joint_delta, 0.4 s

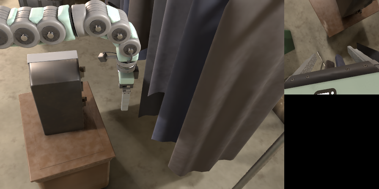R joints -25 26 11 5 4 -33 4, 781 103 805, 0 0 -100, 0 100 0, 110. Torso joints 511. Base. Camera 679 -555 1536, 18 66 -73, 98 -13 12

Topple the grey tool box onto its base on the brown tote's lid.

R388439616566745467543500 B500500500
